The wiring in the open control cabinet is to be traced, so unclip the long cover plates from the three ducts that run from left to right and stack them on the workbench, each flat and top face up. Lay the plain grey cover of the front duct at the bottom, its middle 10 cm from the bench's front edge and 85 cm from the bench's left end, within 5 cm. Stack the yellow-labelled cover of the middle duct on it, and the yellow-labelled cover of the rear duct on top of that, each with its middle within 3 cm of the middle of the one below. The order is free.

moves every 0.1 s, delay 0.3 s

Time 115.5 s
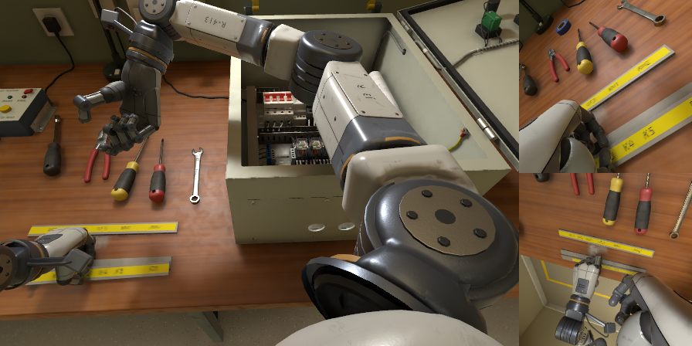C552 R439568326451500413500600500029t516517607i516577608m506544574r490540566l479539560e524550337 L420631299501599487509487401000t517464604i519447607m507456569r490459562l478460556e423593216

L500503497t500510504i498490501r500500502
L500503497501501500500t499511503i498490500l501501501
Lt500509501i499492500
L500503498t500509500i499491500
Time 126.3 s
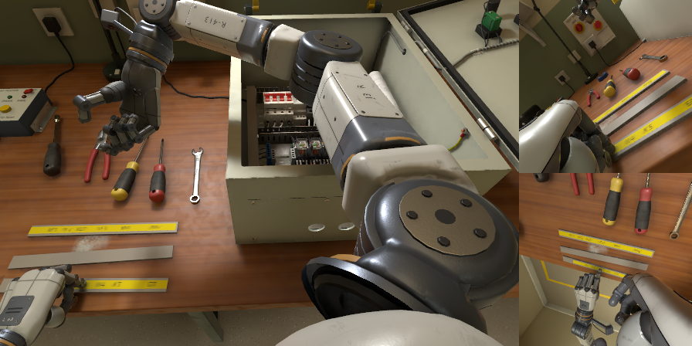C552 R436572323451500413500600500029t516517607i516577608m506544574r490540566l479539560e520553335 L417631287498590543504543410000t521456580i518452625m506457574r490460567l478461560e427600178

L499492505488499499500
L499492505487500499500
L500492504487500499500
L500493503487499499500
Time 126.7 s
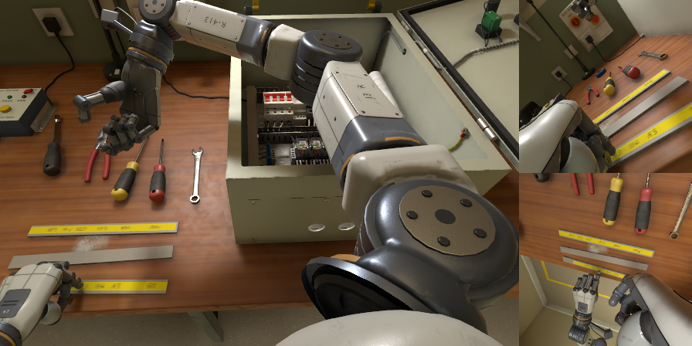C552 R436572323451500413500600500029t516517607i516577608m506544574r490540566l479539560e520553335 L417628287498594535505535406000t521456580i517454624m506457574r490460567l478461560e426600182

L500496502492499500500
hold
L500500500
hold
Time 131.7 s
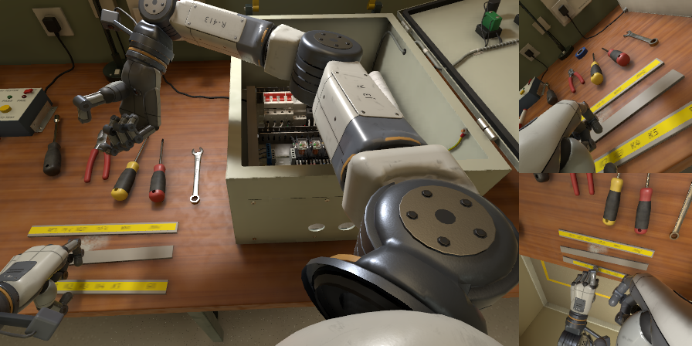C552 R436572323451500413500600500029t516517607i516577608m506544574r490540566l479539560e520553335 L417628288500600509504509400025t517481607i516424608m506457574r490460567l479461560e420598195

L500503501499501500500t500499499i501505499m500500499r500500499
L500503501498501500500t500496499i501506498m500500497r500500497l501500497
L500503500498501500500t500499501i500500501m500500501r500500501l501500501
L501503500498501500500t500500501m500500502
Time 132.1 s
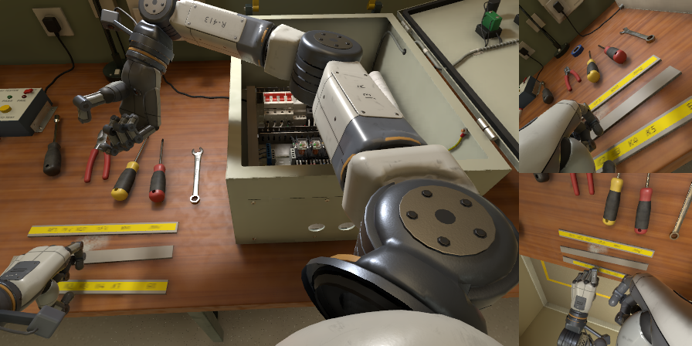C552 R436572323451500413500600500029t516517607i516577608m506544574r490540566l479539560e520553335 L416629288500600506503506400021t517478606i517428607m506456573r490460565l478461559e420598196

L501503500498501500500l500500502
L500504500498501500500
L499505500
L500505500
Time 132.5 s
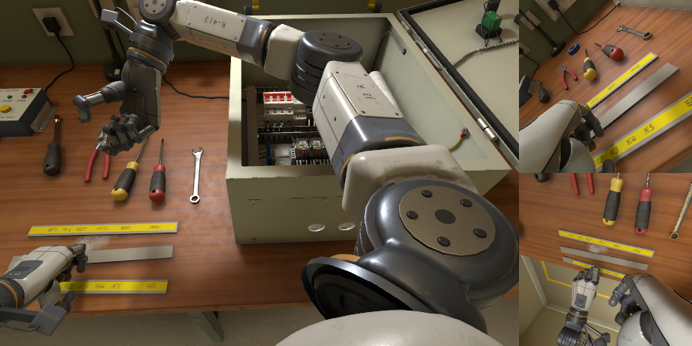C552 R436572323451500413500600500029t516517607i516577608m506544574r490540566l479539560e520553335 L417631288500600503501503400019t516477606i517430607m506456574r490460566l479461559e420598197

L500505500
L500505500
L500505500
L500505500
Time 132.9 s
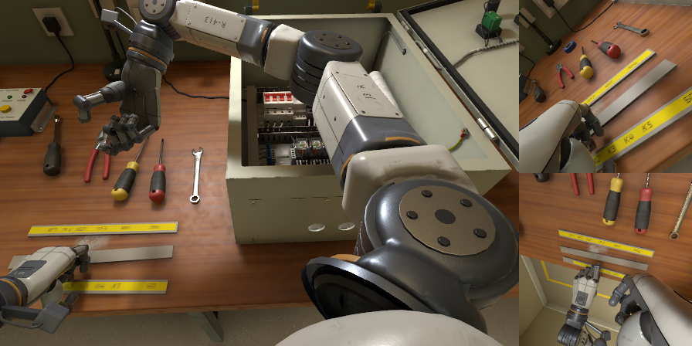C552 R436572323451500413500600500029t516517607i516577608m506544574r490540566l479539560e520553335 L417633288500600501500501400020t516477607i517429608m506456574r490460566l479461560e420598198

L500505500
L500505500
hold
hold
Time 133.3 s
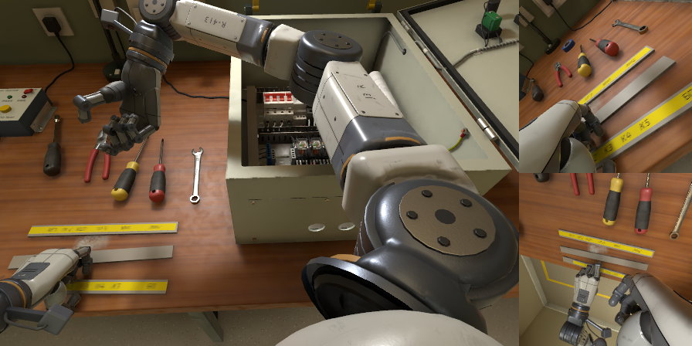C552 R436572323451500413500600500029t516517607i516577608m506544574r490540566l479539560e520553335 L416635288500600502500502400020t516477607i517429608m506456574r490460566l479461560e420598197

Lt501495500i501505500
hold
Li501505500
Li500505500
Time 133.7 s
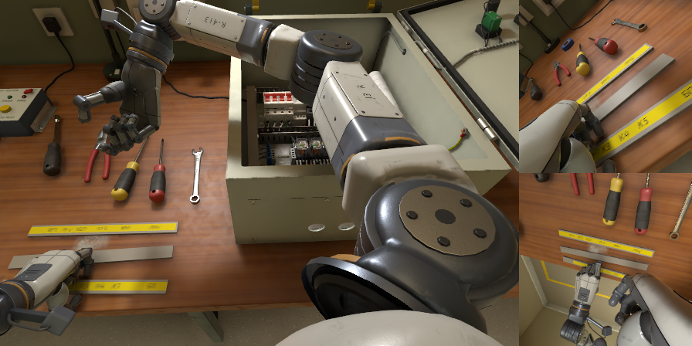C552 R436572323451500413500600500029t516517607i516577608m506544574r490540566l479539560e520553335 L416636288500600502500502400020t516477607i517429608m506456574r490460566l479461560e421599197

L500500500t500499500i500505500
Lt500502500i500501500
Lt500499499i500502499m500500499r500500499l500500499
Lt500495497i501504497m500500497r500500497l500500497
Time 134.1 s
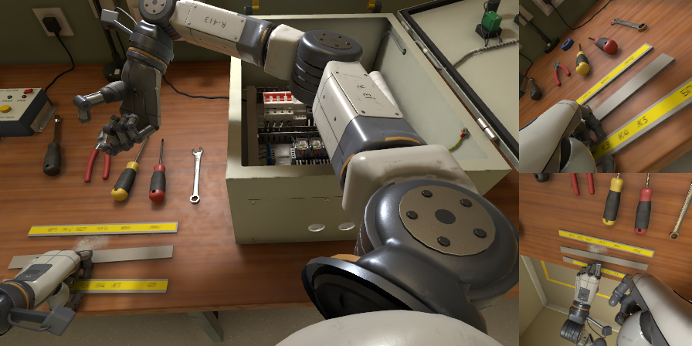C552 R436572323451500413500600500029t516517607i516577608m506544574r490540566l479539560e520553335 L416636288500600502500502400012t517473607i518435608m506456574r490460566l479461560e421599197

Lt500493497i501506497l501500497
Lm500500497r500500497
Lt500493498i501509497m500500497r500500497l501499498
Lm500500497l501499498
Lt501493497m500500497r500500497l500500498
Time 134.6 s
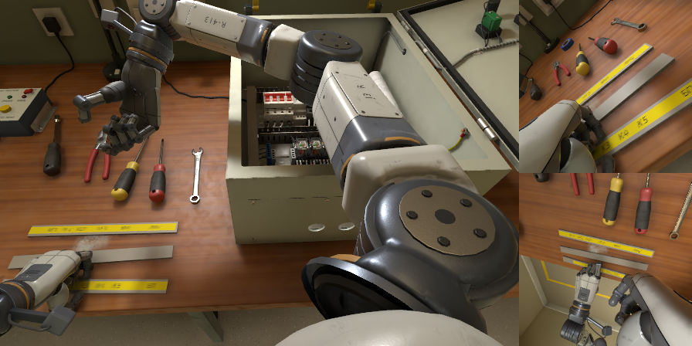C552 R436572323451500413500600500029t516517607i516577608m506544574r490540566l479539560e520553335 L416636288500600502500502400011t517472606i518436607m506456572r490460563l479461557e421599197

Lm500500497l500500498
L500500500m500500497r500499497l500500498
L500498500
L500495500m500500497r500499498l500499498
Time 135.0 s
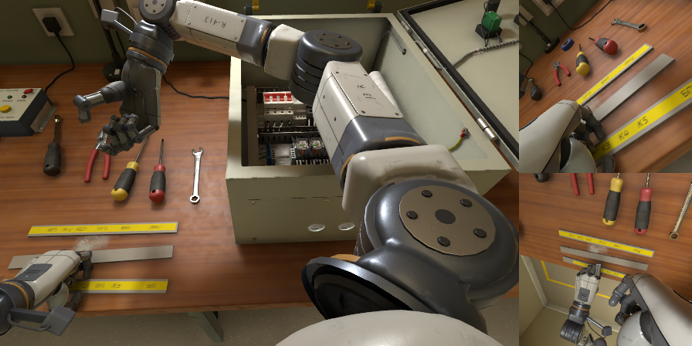C552 R436572323451500413500600500029t516517607i516577608m506544574r490540566l479539560e520553335 L416636288500600502500502400011t517472607i518436608m506456568r490460561l479460555e421599197

L500493500
L500492500t500493497m500499498r500499498
L500491501
L500491504500499500500
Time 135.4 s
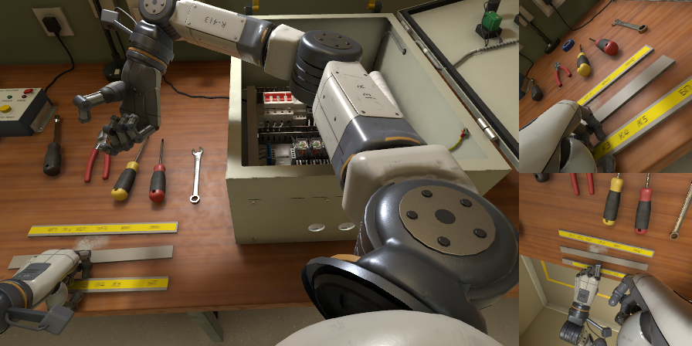C552 R436572323451500413500600500029t516517607i516577608m506544574r490540566l479539560e520553335 L417634288500600502500502400011t518472607i518436608m506456564r490459558l478459552e420598197

L500493508500497500500
L499496513500495500500
L499498516500493500500
L499500518500492500500
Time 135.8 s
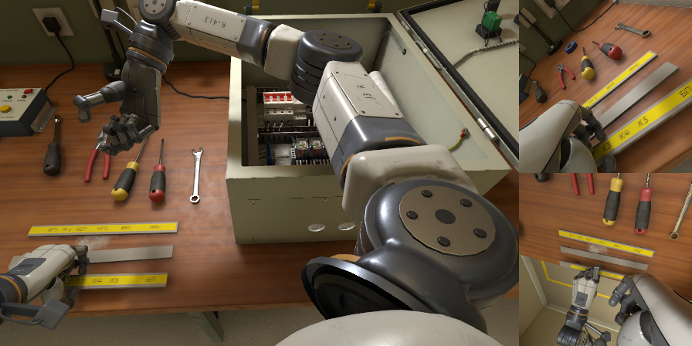C552 R436572323451500413500600500029t516517607i516577608m506544574r490540566l479539560e520553335 L417631289500600502502502400011t518472607i518436608m506455563r490458556l478459551e420598198

L500501519500492500500
L500502517500493500500
L499502514500495501500
L500502509
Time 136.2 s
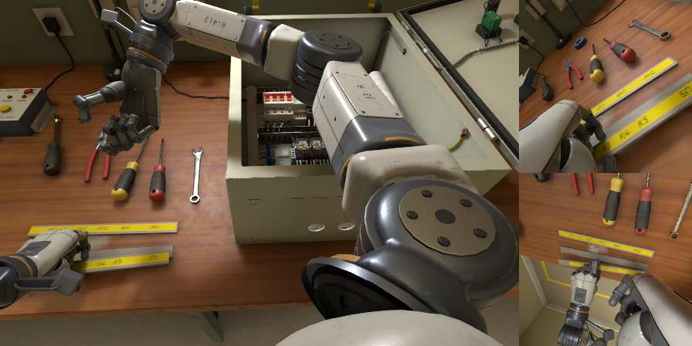C552 R436572323451500413500600500029t516517607i516577608m506544574r490540566l479539560e520553335 L416630296500600501512501401011t518472607i518436608m506455563r490458556l478459551e421598205

L501502505501499500500
hold
hold
hold
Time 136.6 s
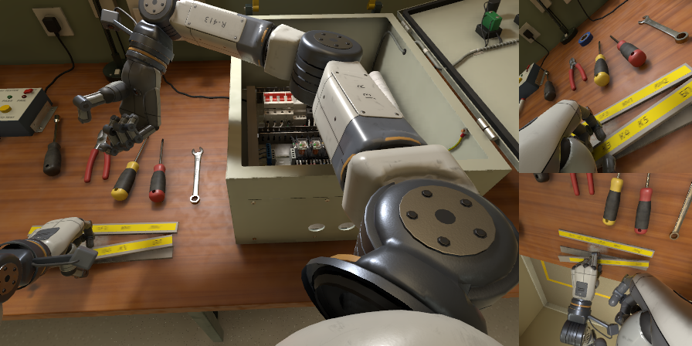C552 R436572323451500413500600500029t516517607i516577608m506544574r490540566l479539560e520553335 L416631302500600501518501402011t518472607i518436608m506455563r490458556l478459551e423599211

L499502500
L499503500
L500504500
L501504500
L501503500500501500500
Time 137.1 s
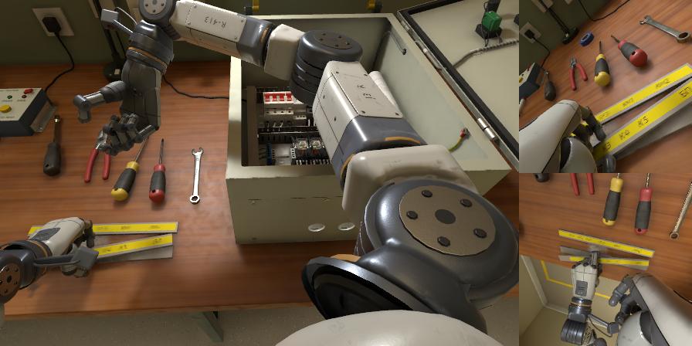C552 R436572323451500413500600500029t516517607i516577608m506544574r490540566l479539560e520553335 L416632302500600502519502402011t518472607i518436608m506455563r490458556l478459551e423599211

L500503500
L499504500
L500504500t499493496r499499499l500499499
hold
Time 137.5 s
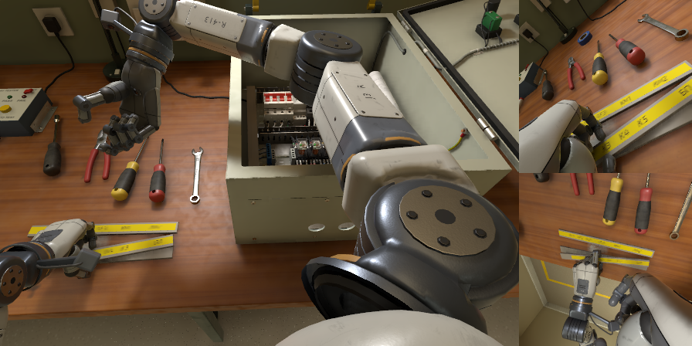C552 R436572323451500413500600500029t516517607i516577608m506544574r490540566l479539560e520553335 L416633302500600502518502402011t518472607i518436608m506455563r490458556l478459551e423599211

hold
hold
Lt499497498i501505498
Lt501500500i500501500
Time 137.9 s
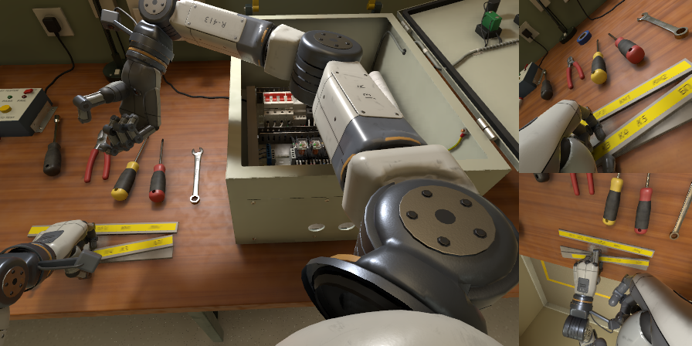C552 R439568326451500413500600500029t516517607i516577608m506544574r490540566l479539560e524550337 L419631305500600502517502402011t518472607i517436608m506455563r490457555l478458550e427596214

Lt500502500i500498500
Lt500503500i500497500
L500501500
hold
Lt499505500i499494500m500501504r500502503l500500502
Lt499504500m500502507r500502506l501502505
Lm500502507r500501505l501503506
Li500499499m500500506r500500503l500501503
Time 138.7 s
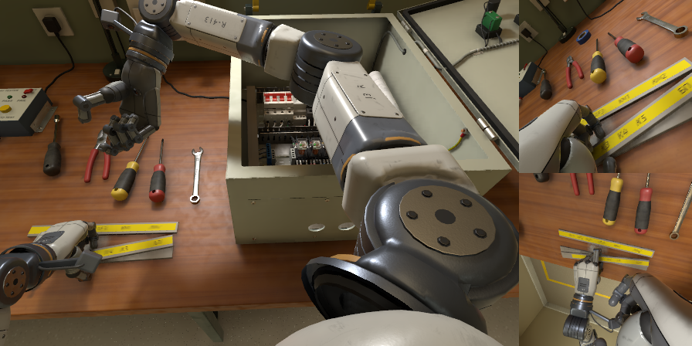C552 R436572323451500413500600500029t516517607i516577608m506544574r490540566l479539560e520553335 L416635302500600502518502402016t518475607i517433608m506455563r490457555l478458550e424600211

L500499500m500499504r500500502l500500502
L500496500m500499503r500500502l500500502
L499493500r500500502
L499489500m500500501r500500502l501500502
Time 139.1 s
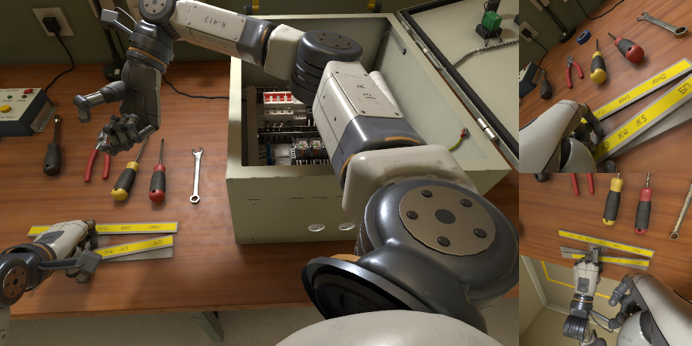C552 R436572323451500413500600500029t516517607i516577608m506544574r490540566l479539560e520553335 L416635302500600502518502402021t517479607i517428608m506457572r490459561l478460556e424600211

L500488504500501500500r500500502
L501490510500503500500r500500502
L501493517500505500500t500499500i500501500l500501501
L501497523500507500500r500501501
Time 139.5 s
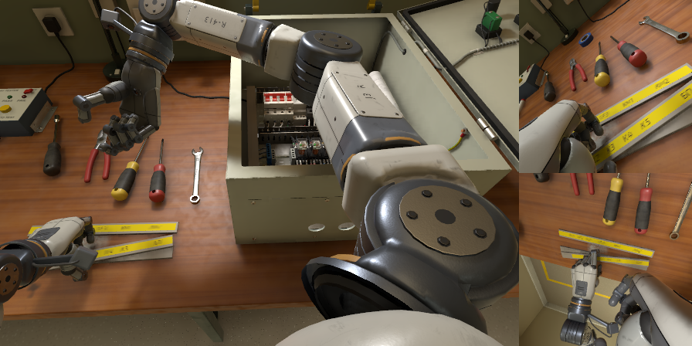C552 R436572323451500413500600500029t516517607i516577608m506544574r490540566l479539560e520553335 L416631302500600502518502402022t517479607i517428607m506456574r490459564l478460558e423599211

L501499525500507500500
L501501524500506500500
L500501519500505500500
L500501512
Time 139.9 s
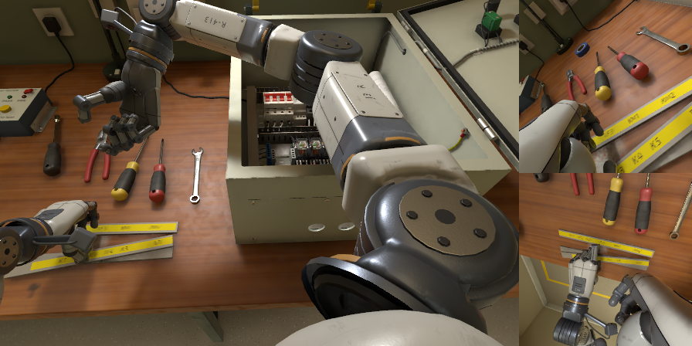C552 R436572323451500413500600500029t516517607i516577608m506544574r490540566l479539560e520553335 L416628310500600502509502400020t517478607i517428607m506457574r490460566l478461560e422596218

L500501506
hold
hold
L500500500
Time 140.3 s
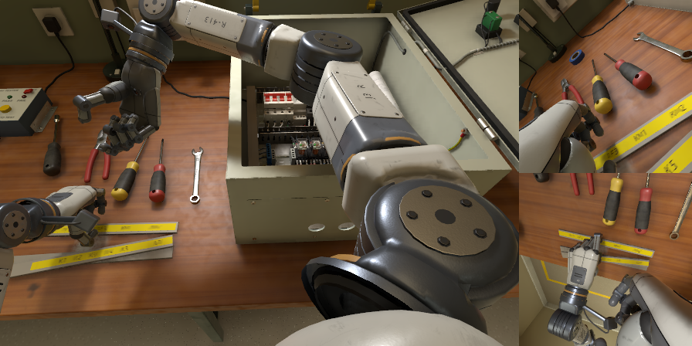C552 R436572323451500413500600500029t516517607i516577608m506544574r490540566l479539560e520553335 L416629317500600501504501400020t517478607i517429607m506457574r490460566l478461560e423593227

L500500500500501500500
hold
L500500500500500500500
L498501500
L495501500
L491501500
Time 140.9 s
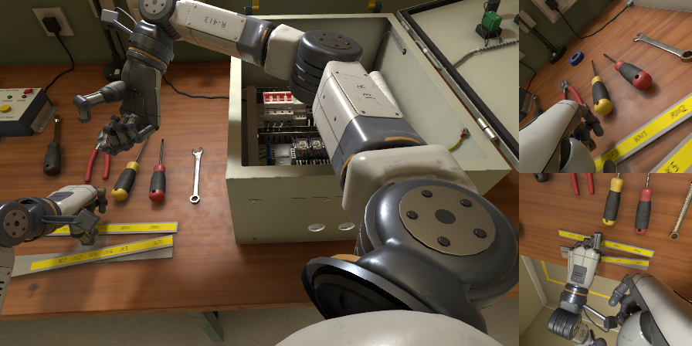C552 R436572323451500413500600500029t516517607i516577608m506544574r490540566l479539560e520553335 L416629318500600502503502400020t517478607i517429607m506457574r490460566l478461560e423593227

L485502499
L481504499t500499499i500501500
L479504499t500496499i501504499m500500498r500499498l501499498
L480504499t500499500i500501500m499500500r500499500l501500500
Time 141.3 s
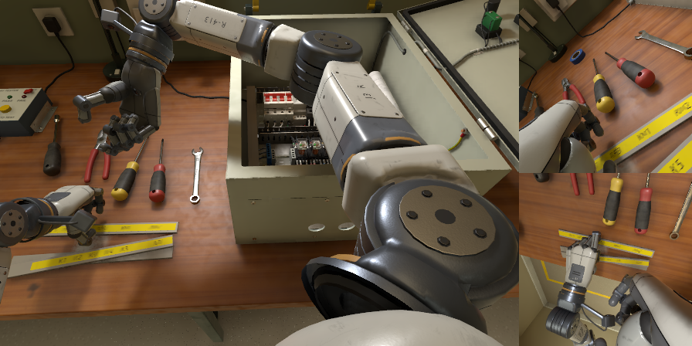C552 R436572323451500413500600500029t516517607i516577608m506544574r490540566l479539560e520553335 L414629318500600502503502400020t517478607i517429607m506457574r490460566l478461560e422592227

L483505499m500500501r500500501
L488506499l500500501
L494508499t500501500
L498508500i500499500
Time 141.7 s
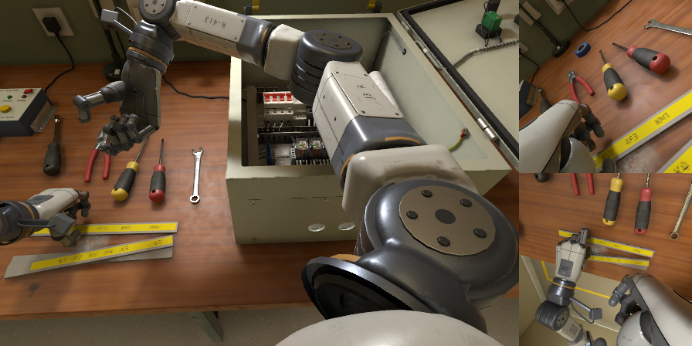C552 R436572323451500413500600500029t516517607i516577608m506544574r490540566l479539560e520553335 L406631317500600502503501400017t517475606i517431607m506456573r490459565l479461559e420590228

L500508500
L500506500
L500504500
hold
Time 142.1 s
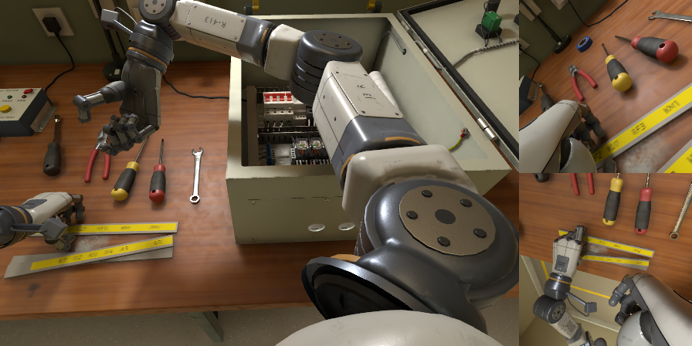C552 R436572323451500413500600500029t516517607i516577608m506544574r490540566l479539560e520553335 L402634317500600502503502400018t517477606i517430607m506456574r490460566l479461560e420590228

L501502500
Lt500495500i500505500
L500501500
hold
Li501504500
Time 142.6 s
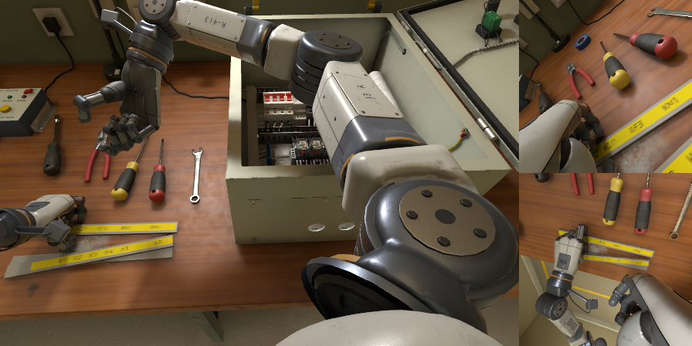C552 R436572323451500413500600500029t516517607i516577608m506544574r490540566l479539560e520553335 L402636317500600502503502400019t517477606i517429607m506456574r490460566l479461560e421590228

Li501504500
Lt500502500i500500501
Lt500500499i500501499m500500499r500500499l500500499
Lt500496498i500504498m500500497r500500497l500500497
Lt501493497i501506497l501500497
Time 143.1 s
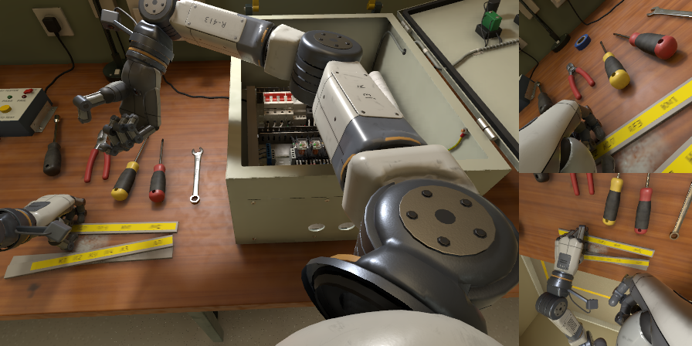C552 R436572323451500413500600500029t516517607i516577608m506544574r490540566l479539560e520553335 L402636317500600502503502400012t517472606i518435607m506456574r490460566l479461560e421590228

L500500502t501494498m500500497r500500497
L500500504t501493498i501508498m500500497r500500497l501499498
L500500506m500500497l501500498
L500500505m500500497r500500497l500500498
L500500503m500500497l500500498
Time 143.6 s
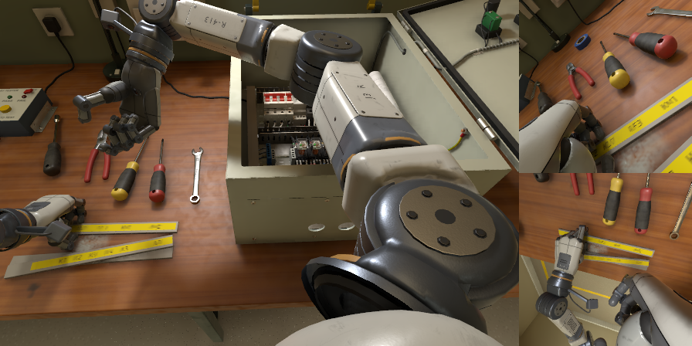C552 R436572323451500413500600500029t516517607i516577608m506544574r490540566l479539560e520553335 L402636317500600502503502400011t517472606i518436607m506456571r490460563l479461557e421590229

Lt500495498i501506498
Lt500498499i500502499m500500501r500500501l501500500
Lt500501500i500499500m500500502l500500501
Lt500504500i500497500
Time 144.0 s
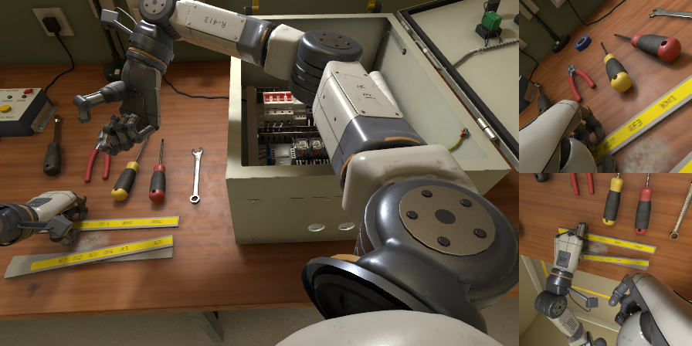C552 R436572323451500413500600500029t516517607i516577608m506544574r490540566l479539560e520553335 L402636319500600502503502400010t517472607i518436608m506456567r490460560l479460554e421589231

L500501500t499505500i499496500l500500501
hold
Lt500501500
Li499498500
L501500500i500498500
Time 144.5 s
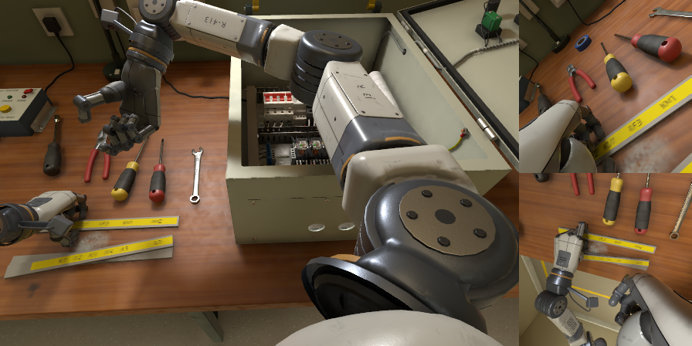C552 R436572323451500413500600500029t516517607i516577608m506544574r490540566l479539560e520553335 L402636319500600502503502400016t517476606i517433608m506456568r490460561l479460555e421589231

L508500500
L516500501
L519500501
L520500501m500500502r500500502l501500501
L519500501
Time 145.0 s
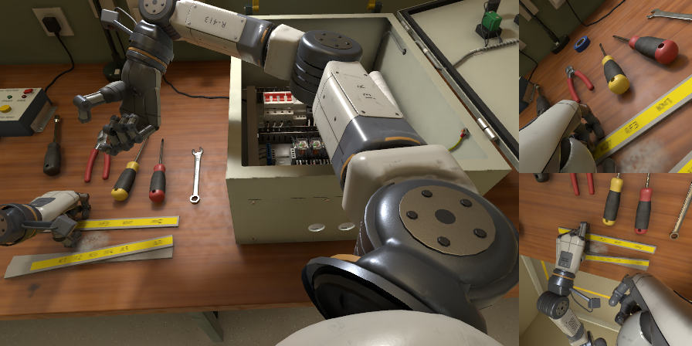C552 R436572323451500413500600500029t516517607i516577608m506544574r490540566l479539560e520553335 L404636319500600502503502400017t517476607i517431607m506456568r490460561l479460555e422589230

L518500501m500500503r500500502l500500502
L511500500r500500502
L504500500m500500502l500500502
Lm500500502r500500502
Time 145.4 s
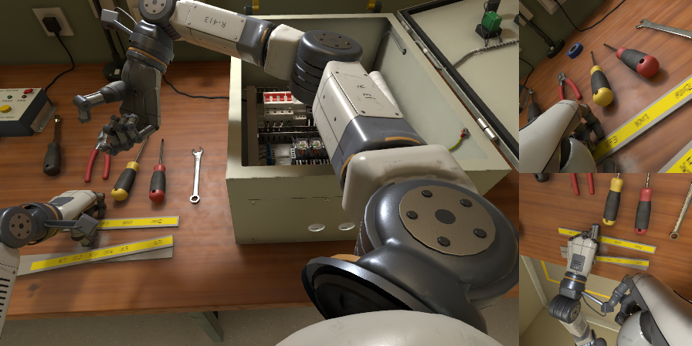C552 R436572323451500413500600500029t516517607i516577608m506544574r490540566l479539560e520553335 L413636320500600502503502400017t517476607i517430607m506456570r490460563l479460556e424592229

Lm500500502l500500502
L500500500
L501500500
L502501500t500495500i500505500r500500501
hold
Li500505500
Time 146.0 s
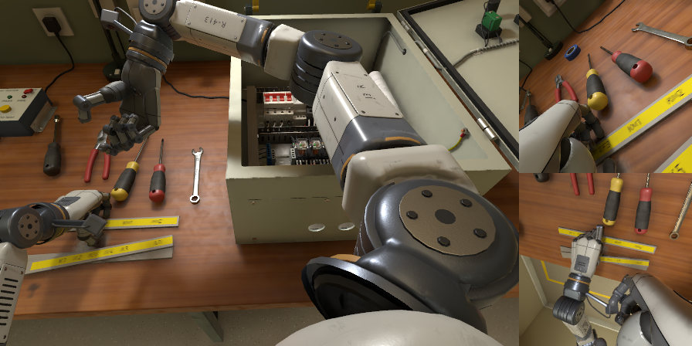C552 R436572323451500413500600500029t516517607i516577608m506544574r490540566l479539560e520553335 L415636320500600502503502400017t517476607i517430607m506456574r490460565l478460559e425593229

Li501505500
Lt500501499i500502499
L500501500t501498498i501504498m500500498r500499498l501500498
Lt501494497i501506497m500500497r500500497
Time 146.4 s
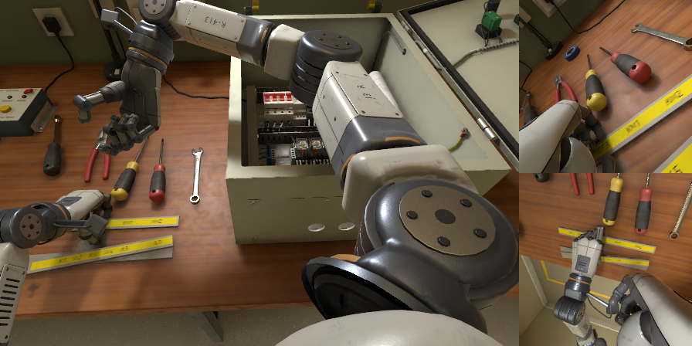C552 R436572323451500413500600500029t516517607i516577608m506544574r490540566l479539560e520553335 L415636320500600502503502400011t517472607i517435608m506456574r490460566l478460559e425593229

Lm500500497r500500497l501500497
Lt500493498i501508498m500500497r500500497
Li501508497m500500497r500500497l500500498
Lm500500497r500500497l500500498
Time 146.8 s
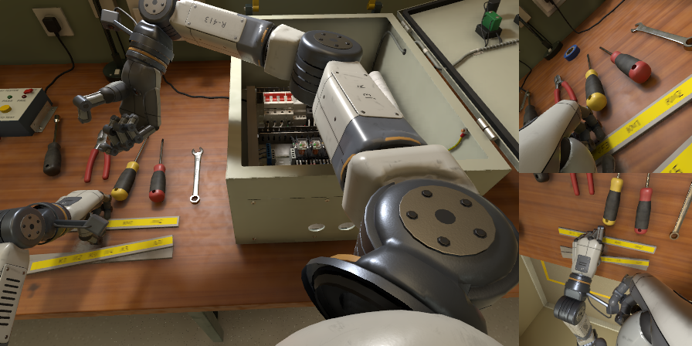C552 R436572323451500413500600500029t516517607i516577608m506544574r490540566l479539560e520553335 L415636320500600502503502400011t518472606i518436607m506456571r490460564l479460558e425593229

hold
Lm500500497r500500497l500499498
hold
Lm500500497r500499498l500499498
hold
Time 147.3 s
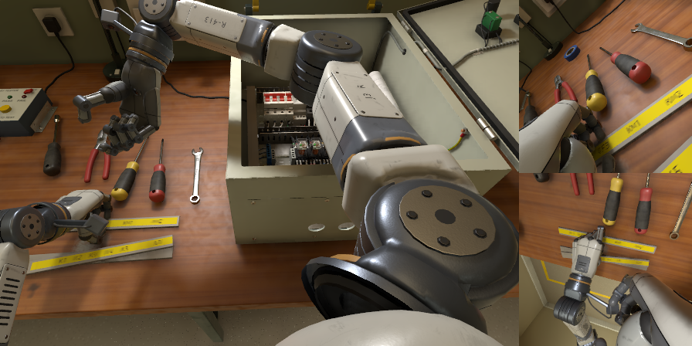C552 R436572323451500413500600500029t516517607i516577608m506544574r490540566l479539560e520553335 L415636320500600502503502400010t517472607i518436608m506456568r490460560l479460555e425593229

L500500500
L500498500m500499499r499499499l500499498
L500495500
L500491501
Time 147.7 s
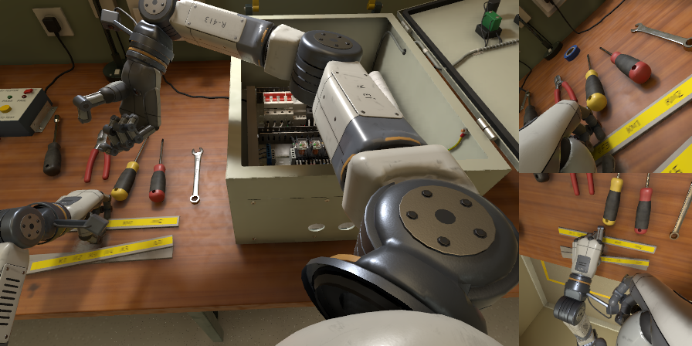C552 R436572323451500413500600500029t516517607i516577608m506544574r490540566l479539560e520553335 L415636320500600502503502400010t517472607i518436608m506456564r491459558l479459552e425593229

L500489501m500499499r500499499
L500489500
L499490499
L500490497
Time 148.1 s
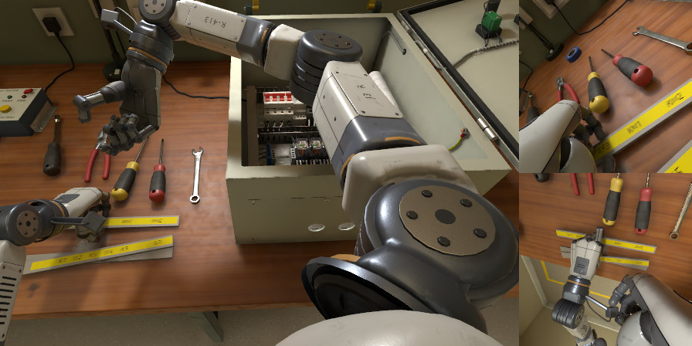C552 R436572323451500413500600500029t516517607i516577608m506544574r490540566l479539560e520553335 L415633320500600502503502400011t517472607i518436608m506455563r490459557l478458551e424593229

L500492492
L500495486
L500498480
L501499478500499500500
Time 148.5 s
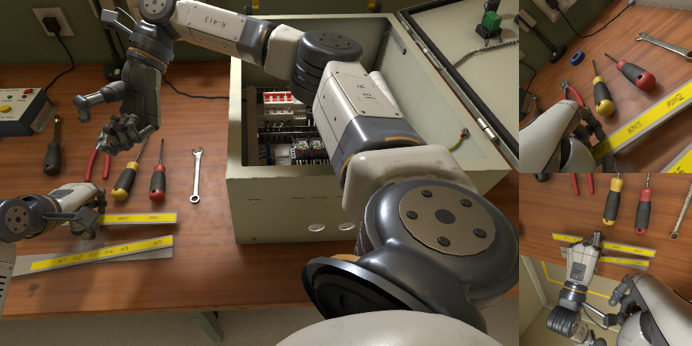C552 R436572323451500413500600500029t516517607i516577608m506544574r490540566l479539560e520553335 L416629319500600502503502400011t517472607i518436608m506455562r490458556l478458550e423592229

L500500478
L500501479
L501503482
L501504486
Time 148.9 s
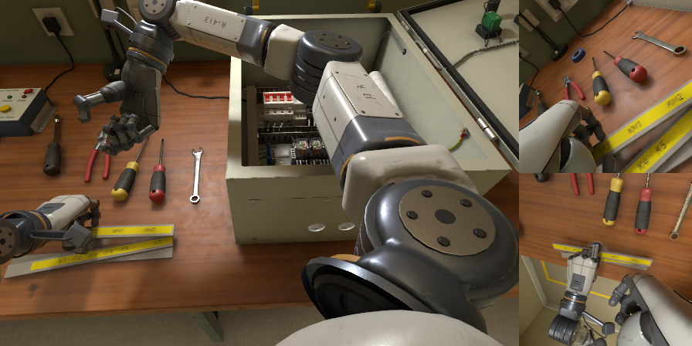C552 R436572323451500413500600500029t516517607i516577608m506544574r490540566l479539560e520553335 L416628310500600502504502400011t517472607i518436608m506455562r490458556l478458550e422595221

L500503491
L500502496
L500501498
hold
